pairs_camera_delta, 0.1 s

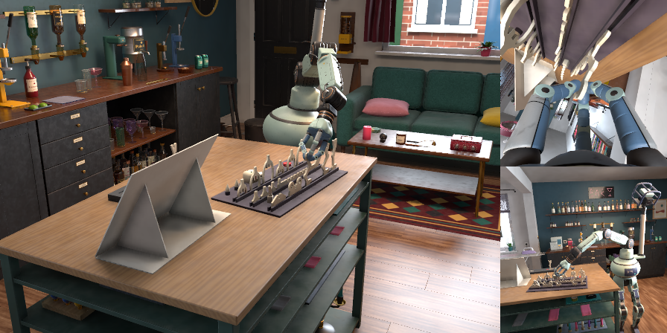R 210 -35 1835, -39 86 -33, 83 18 -53, 1, tips 0 -12 146, 4 3 145, -6 4 144. Base. Camera 683, 0 -95 -32

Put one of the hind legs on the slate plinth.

position x=+0 y=-13 z=-4 grip=+26 thumb thumb_x=+0 thumb_y=+24 thumb_z=-15 index index_x=-27 index_y=-17 index_z=-26 middle middle_x=+27 middle_y=-16 middle_z=-24 | base forward=+0 left=+0 turn_left=+0.0
